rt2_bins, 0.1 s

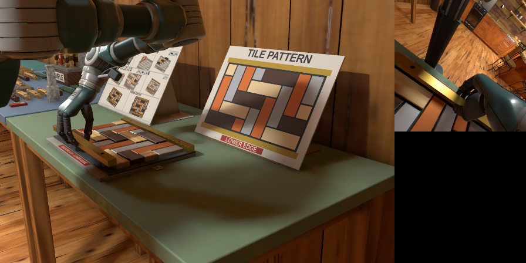R 385 76 900, 6 -3 -100, -92 39 -7, 17, tips 15 31 125, 21 63 126, 4 63 125, -12 62 122, -27 59 110. Base. Camera -379 -698 1232, 84 46 -29, 47 -88 -2

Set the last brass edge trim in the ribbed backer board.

0 128 128 126 128 128 128 250 128 128 128 128 128 128 128 128 128 128 128 128 128 128 128 128 128 128
